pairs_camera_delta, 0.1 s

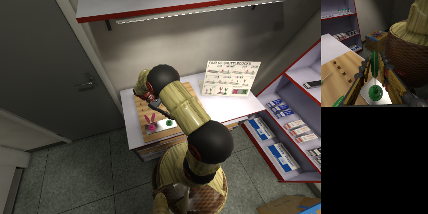R 85 58 818, 80 60 9, -49 74 -46, 22. Camera 898, 0 -52 -85

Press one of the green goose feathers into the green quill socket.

position x=+0 y=+1 z=+1 rotation rx=+0.4 ry=-0.4 rz=+0.2 grip=+10
